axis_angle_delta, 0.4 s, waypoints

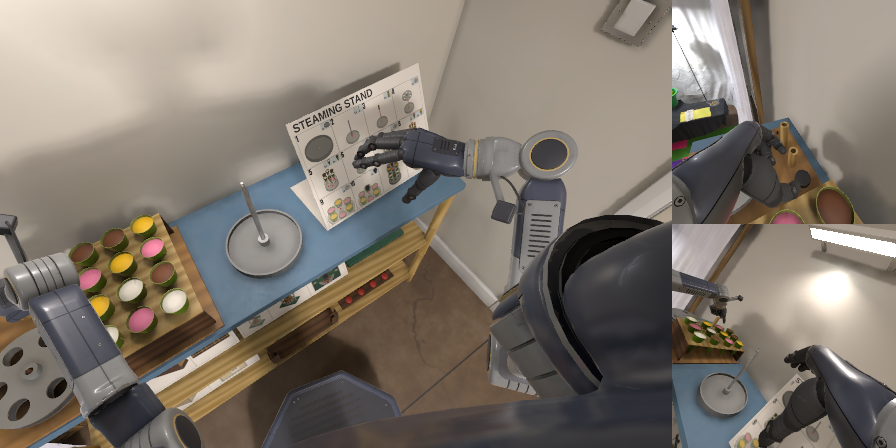R 410 -230 313, 35 45 -82, 50 65 57, 96, tips 15 -12 123, 21 106 124, 4 106 125, -13 107 122, -28 104 102. L 526 448 155, 59 9 -80, 15 -99 -1, 28, tips 15 -17 125, 15 -77 126, 6 -43 74, -10 -40 66, -21 -39 59. Base. Camera 98 -24 734, 51 -19 -84, -34 -94 0

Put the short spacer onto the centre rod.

right position: 0.0 0.0 0.0
left position: 0.8 5.9 -4.8; rotation: 0.00 -0.08 1.00 13.0; gripper: 2.8; thumb: 0.0 0.0 -0.1; index: 0.0 0.0 -0.1; middle: 0.0 0.0 0.0; ring: 0.0 0.0 0.0; little: 0.0 0.0 0.0
